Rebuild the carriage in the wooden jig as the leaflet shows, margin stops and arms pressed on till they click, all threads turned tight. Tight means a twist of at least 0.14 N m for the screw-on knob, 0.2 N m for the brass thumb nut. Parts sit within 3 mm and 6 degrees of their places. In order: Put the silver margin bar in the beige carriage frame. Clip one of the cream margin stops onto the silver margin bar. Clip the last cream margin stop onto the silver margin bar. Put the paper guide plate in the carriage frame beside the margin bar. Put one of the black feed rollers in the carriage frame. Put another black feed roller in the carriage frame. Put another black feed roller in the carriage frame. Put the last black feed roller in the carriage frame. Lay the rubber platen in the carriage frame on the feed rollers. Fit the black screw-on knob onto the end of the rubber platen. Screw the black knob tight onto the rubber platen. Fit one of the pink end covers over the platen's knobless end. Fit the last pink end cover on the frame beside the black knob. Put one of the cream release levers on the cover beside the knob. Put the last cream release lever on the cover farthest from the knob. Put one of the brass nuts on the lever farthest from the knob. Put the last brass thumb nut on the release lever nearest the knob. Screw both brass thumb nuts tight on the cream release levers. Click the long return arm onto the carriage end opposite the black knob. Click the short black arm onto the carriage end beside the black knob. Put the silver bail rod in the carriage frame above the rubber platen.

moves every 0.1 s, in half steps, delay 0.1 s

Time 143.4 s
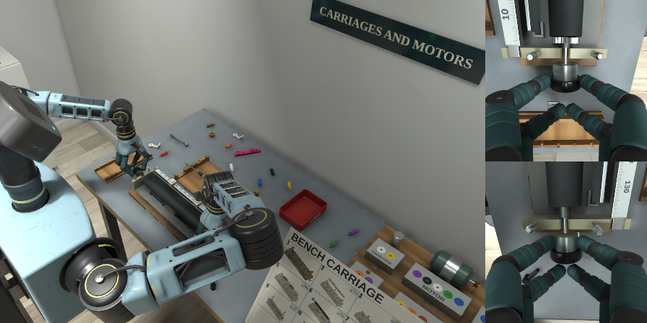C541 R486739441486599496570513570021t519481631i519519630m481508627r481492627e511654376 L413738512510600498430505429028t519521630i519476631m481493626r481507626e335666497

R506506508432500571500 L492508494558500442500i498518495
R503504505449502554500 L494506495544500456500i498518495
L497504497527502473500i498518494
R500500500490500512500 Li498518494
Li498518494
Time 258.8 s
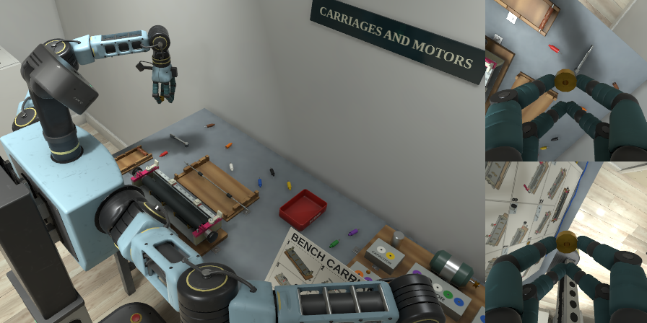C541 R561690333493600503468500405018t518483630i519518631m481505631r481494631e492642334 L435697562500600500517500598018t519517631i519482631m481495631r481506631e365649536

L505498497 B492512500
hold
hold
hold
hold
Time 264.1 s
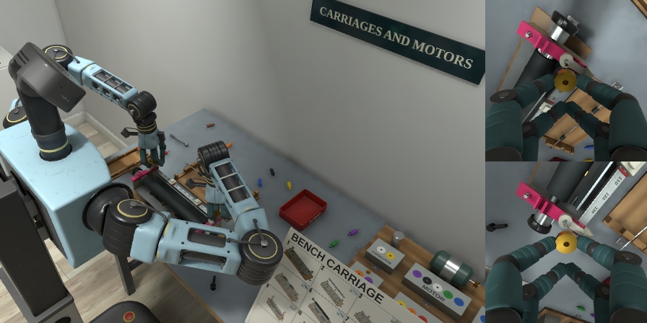C541 R491725452509600499517500599018t518483630i519518631m481505631r481494631e512679381 L434725507509600499516500599018t519517631i519482631m481495631r481506631e361655539

L493500499
L490500500
L486502501499500502500
L485504503
L485504503
hold
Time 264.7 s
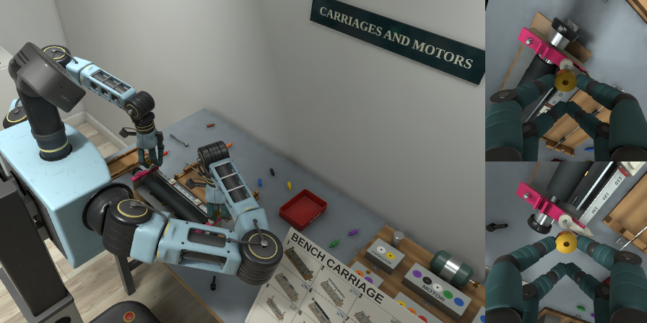C541 R491725452509600499517500599018t518483630i519518631m481505631r481494631e512679381 L432726508508600498516500599018t519517631i519482631m481495631r481506631e359656539

L494502501
L498504499
L498508499
L498512499
L498514499
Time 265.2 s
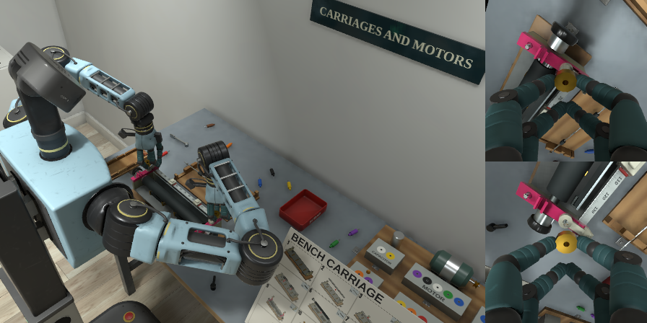C541 R491725452509600499517500599018t518483630i519518631m481505631r481494631e512679381 L431727508508600498516500599018t519517631i519482631m481495631r481506631e358656539

L498514499
L498512499
L498508499
L498498499
L498498499
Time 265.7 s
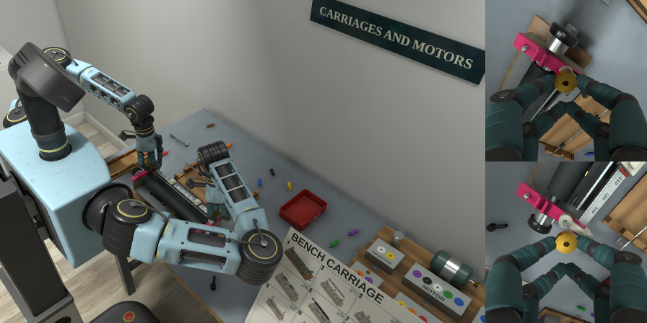C541 R491725451509600499517500599018t518483630i519518631m481505631r481494631e512678381 L431729508508600498516500599018t519517631i519482631m481495631r481506631e359657539

hold
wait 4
R496500499
R490500500502500501500
R487502500
R484502500
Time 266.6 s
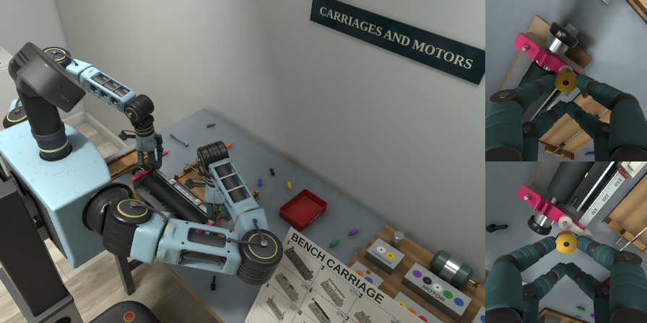C541 R490725452509600499517500599018t518483630i519518631m481505631r481494631e512679381 L431728508508600498516500599018t519517631i519482631m481495631r481506631e358657539

R484504500502500501500
R486502499503500503500
R490502500
R494502498
R497506500
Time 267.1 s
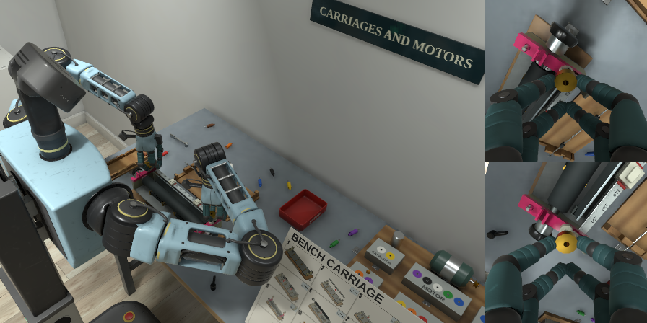C541 R487726452507600500517498599018t518483630i519518631m481505631r481494631e512679381 L431728508508600498516500599018t519517631i519482631m481495631r481506631e358657539

R498510499
R498512499t500510497i500480491
R498512499
R498512499
R498510499
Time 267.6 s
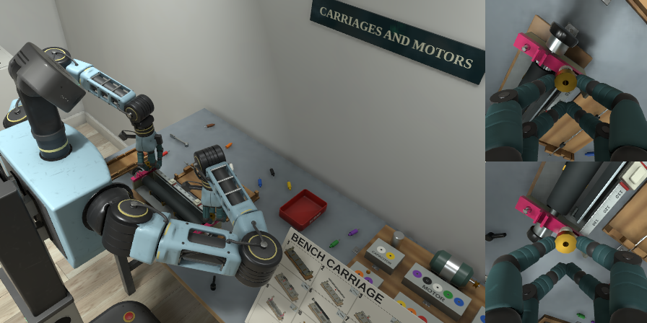C541 R487728452507600500517498599018t518483631i519517630m481505631r481494631e512680381 L431728508508600498516500599018t519517631i519482631m481495631r481506631e358657539

R500508497
hold
R498498499
hold
L498498499
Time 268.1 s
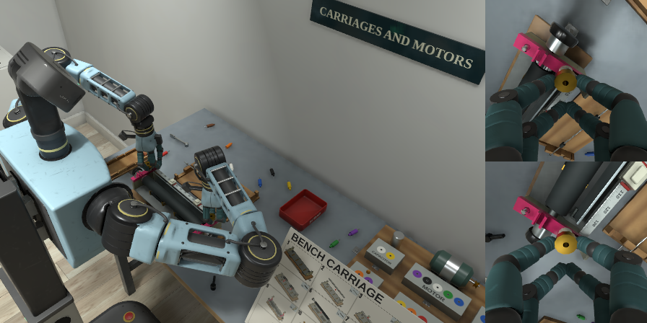C541 R487728452507600500517498599018t518483631i519517630m481505631r481494631e512680381 L431728508508600498516500599018t519517631i519482631m481495631r481506631e359657539

hold
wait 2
R498500496500506500500 L500500497500508500500
R498500493500522500500 L498500496500522500500
R494500488500562500500 L496500489500562500500
R493500484500602500500 L493498484500602500500
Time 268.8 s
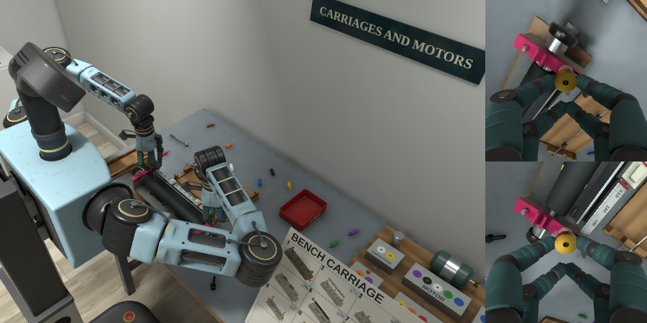C541 R487728452507600500520498598018t518483631i519517630m481505631r481494631e512680381 L431728508508600498520501598018t519517631i519482631m481495631r481506631e358657539

R488500480500632500500 L487500481500632500500
R484500482501644498500 L484500482500644500500e502502501
R481500485500646497500 L481500485500648500500e502496501
R478500490500648500500 L479500488500648500500e502498501
R477500494500648500500 L477498494500648500500e503498500
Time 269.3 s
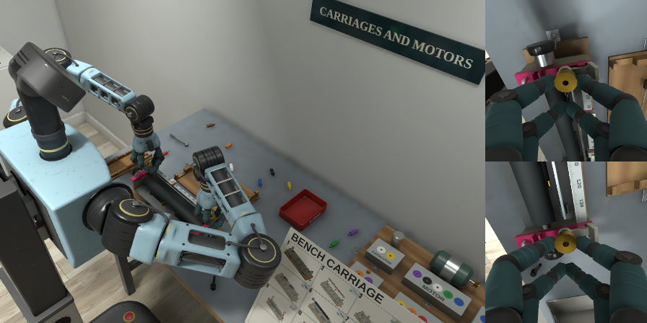C541 R485728448505600494593498538018t518482631i519517630m481505631r481494631e511683382 L428728505502600492593501538018t519517631i519482631m481495631r481506631e359657539

R476500498500648500500 L477500500500648500500
R477500502500648500500t500512496i500481492 L476500504500650500500
R479500506500648500500 L479500506498650499500
R483500512501648498500 L483500512500648500500e503498500
R486500514501648498500 L485500516500648500500e504494498
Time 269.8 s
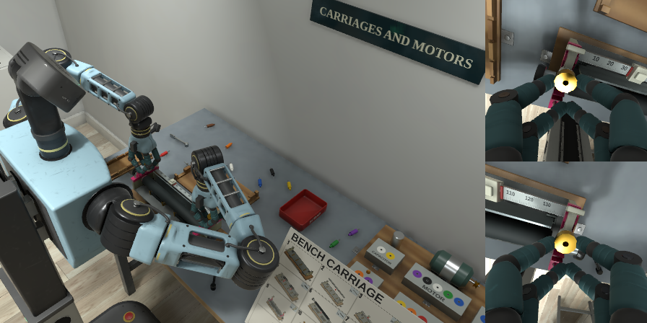C541 R480728449498600493584498445018t518482631i519517630m481505631r481494631e511686383 L424728505495600494584500445018t519517631i519482631m481495631r481506631e359658539

R489500517501648498500 L489498517500648500500e504490498
R493500518500650500500 L492498519500648500500
R499500520500650500500 L499500520500648500500
R503500518500648500500 L502500520500648500500
R507500516500648500500 L508500519500650500500
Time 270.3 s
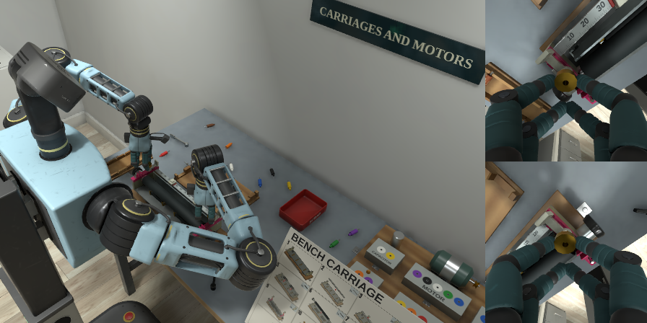C541 R478728453494600499492498400018t518482631i519517630m481505631r481494631e510689384 L422728509492600501492500400018t519517631i519482631m481495631r481506631e358657539

R511500514501648498500 L510498516500650500500e497496500
R517500511501650498500 L516500513500648500500e503496500
R517500508501642498500 L517500508500640500500e503496500
R513498503500602500500 L513500503500600500500e503494500
L507498501501554498500e504498498
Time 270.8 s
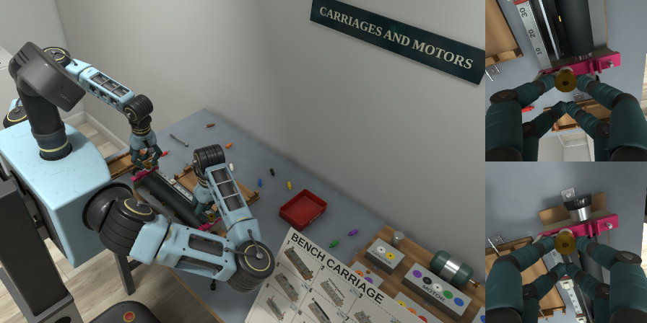C541 R481728457497600506405499468018t518482631i519517630m481505631r481494631e508692384 L425729513498600507405500468018t519517631i519482631m481495631r481506631e358657539

R503498497500518500500
hold
hold
Ri499482492 L500500497502500501500
hold
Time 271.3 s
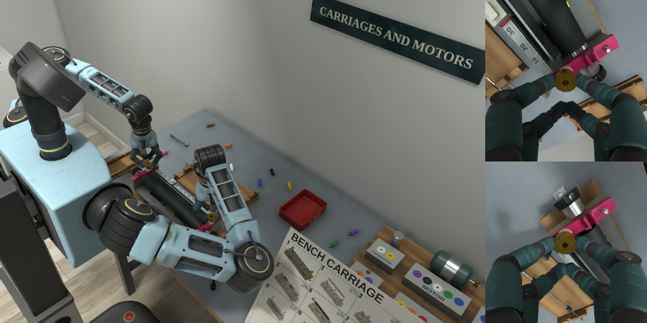C541 R482728457498600506402499482018t518482631i519517630m481505631r481494631e508693384 L425729513499600508402501482018t519517631i519482631m481495631r481506631e358656539

hold
L500498497500500500500
R498500496503494500500t500506498i500491497m500490495r500510495 L498500496500496500500t500494498i500510496m500510495r500490495
R497500497504488498500t501500500i500501500m500499500r500499500 L498500496500488500500t500501500i500501500m500499500r500499500
R494498495505460497500t500498500i500502500m500502500r500498500 L494500495500460500500t500502500i500498500m500498500r500502500
R489498491504418498500t500496500i500504500m500504500r500496500 L489498491500418500500t500504500i500496500m500496500r500504500
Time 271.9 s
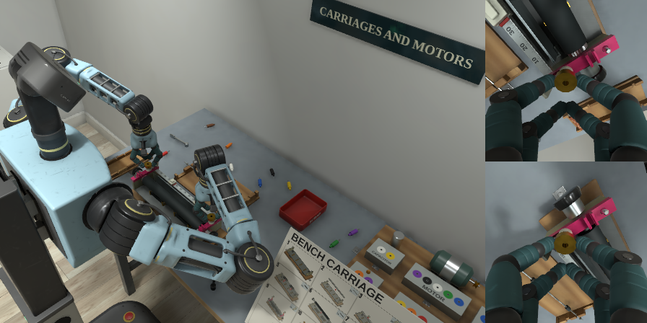C541 R482728457498600507402499480020t518481631i519517630m481506631r481493631e508693383 L425729513499600508402500480020t519518631i519481631m481494631r481506631e358656539

R484498487503380500500t500491500i500509501m500515500r500486500 L486498489500382500500t500509500i500490500m500486500r500515500
R483500486500358500500t500491500i500510501m500517500r500484500 L483500486502360501500t500510500m500484500r500516500e504500501
R485500483499352502500t500497500i500505501 L485500483502354501500t500504500i500496500e504498501
R488500480499352502500t500503500i500499500 L488500480500352500500t500498500i500502500e503500500
R495500478499352502500 L494500479500352500500e503502500
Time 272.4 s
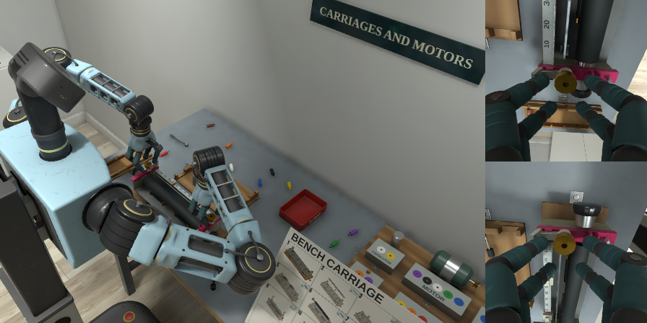C541 R479728455493600505445500416038t518473631i519527631m481521631r481479631e509690383 L423729511493600505445500417038t519528631i519474631m481479631r481521631e359657539

R498500477500352500500 L498500477500352500500m500498500e503504500
R503498477500352500500 L502498478500352500500m500499500e500502500
R506498479500352500500 L506498477500352500500e500502500
R511498480500352500500 L511498480500352500500e500502500
R514500483500352500500 L514500483500352500500e500502500
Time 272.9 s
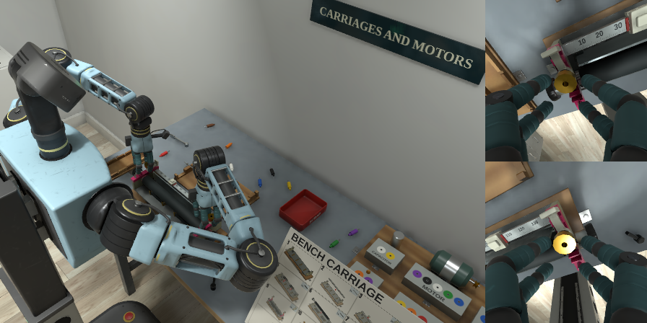C541 R479728450493600495557500418032t518476631i519524631m481524631r481476631e510687383 L423729506493600495556500417032t519524631i519476631m481476631r481524631e359657539

R517498488500352500500 L517500488500352500500e500502500
R519500492499352502500 L519500492500352500500e500502500
R521498496497352500500 L520500498500352500500e497500500
R520500501498352499500 L520500501500352500500e500500500
R519500505500352500500 L519500505500352500500e500500500
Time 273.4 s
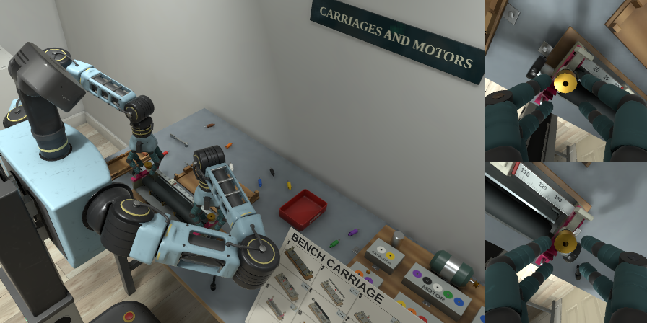C541 R483728448500600491600500500032t518476631i519524631m481524631r481476631e511684383 L427729504500600491600500499032t519524631i519476631m481476631r481524631e359657539

R517498508500352500500 L517498508500352500500e497498500
R516498513500352500500 L513498513500352500500e501496498
R512498517500352500500 L510498516501352498500
R506500515500378500500 L509500515501376498500
R502500510500424500500 L504500508500422500500
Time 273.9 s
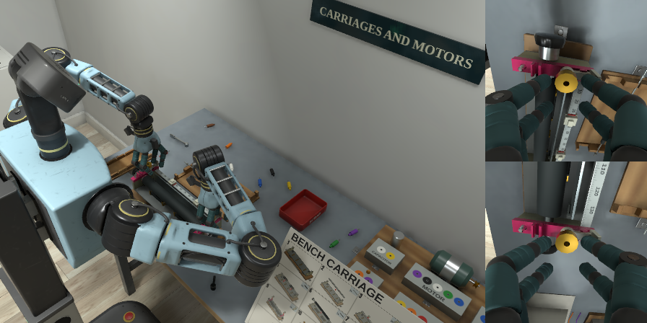C541 R487728450508600496548500588032t518476631i519524631m481524631r481476631e512682382 L430729507507600496549500587032t519524631i519476631m481476631r481524631e358657539

R500500503500466500500
hold
hold
hold
R497498497500504500500t500505500i500495500m500495500r500506500 L498498499500504500500t500496500i500504500m500505500r500494500
R496498499500508500500 L498498499500508500500
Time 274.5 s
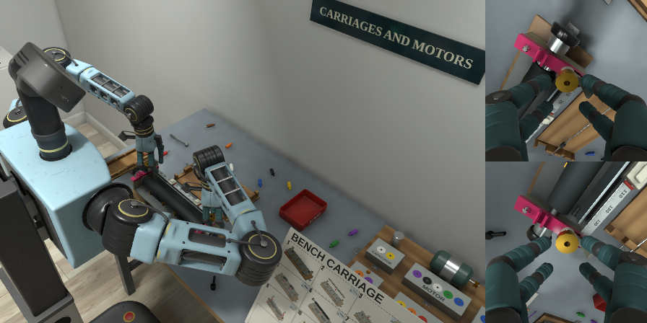C541 R488729452509600499516500599032t518476631i519524631m481524631r481476631e512681382 L431729508508600498517500599032t519524631i519476631m481476631r481524631e358657539

R496498499500512500500t500505500i500495500m500495500r500506500 L498498499501510498500t500496500i500504500m500505500
R497498497500520500500t500505500i500495500m500495500r500506500 L497498497501520498500t500496500i500504500m500505500r500495500
R495498491500556500500i500498500m500495500 L495500491500556500500t500496500i500504500m500505500r500496500
R491498485500598500500t500508497i500488496m500489496r500511496 L491500485500598500500t500496500i500504500
R488498483500630500500t500515493i500477490m500479490r500521490 L487500481500630500500t500496499i500507498m500506498r500493498e503500500
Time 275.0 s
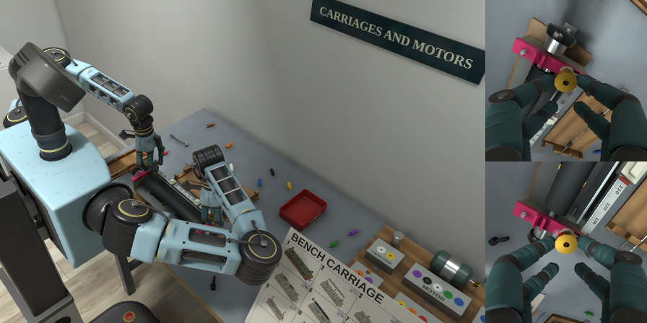C541 R487728451508600497536500593021t518482632i519520632m481516631r481485631e512682383 L431729507508600497536500593021t519518631i519481631m481484631r481516631e358658539

R485500483500644500500t501519490i500469484m500474485r500526485 L484498482500644500500t500489495i500518493m500517492r500482492e506498499
R482498488500648500500t501518491m500481489r500519488 L480498486500648500500t500481491i500529485m500526485r500473485e503498500
R479498491500650500500t500520491i500468483m500482490r500518489 L478498490500648500500t500480491i500530484m500524486r500476486e503500500
R478498495500650500500r500518489 L477498494500648500500t500479491i500531484e503500500
R477498500498648499500t500521491 L477498500500648500500e502502501
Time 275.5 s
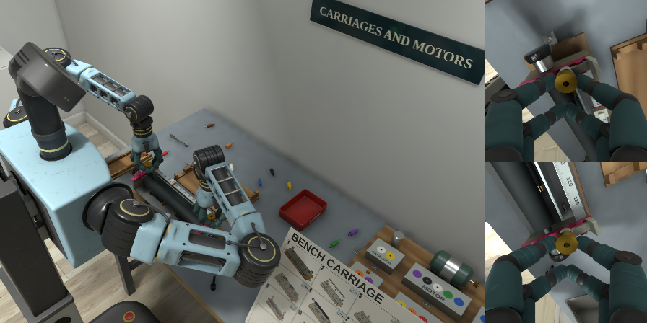C541 R484728448502600492596500528018t519484630i519518631m481506626r481495626e511684383 L428729504502600492596500528018t519517630i519483630m481494627r481505627e358657539

R479498504500648497500 L478498505500648500500e502502501
R479498506501648498500 L478498508500648500500e503498500
R483498512501650498500 L481498513500648500500
R486498514500650500500 L485498516500648500500
R489498517500650500500 L489498520500648500500
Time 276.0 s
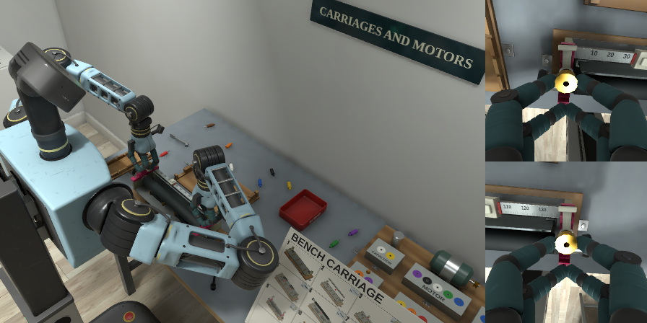C541 R480729450494600494570500429018t519484630i519517631m481506627r481495626e510687383 L423729506494600494570500429018t519517630i519483631m481494627r481505627e358657539

R493498518501648498500 L494498521500648500500e506496499
R498498519501648498500 L499498520500648500500e502494501
R502498520501648498500 L502498520501648498500e504490498
R506498518501648498500 L508498519501648498500
R510498516501648498500 L512498517500648500500
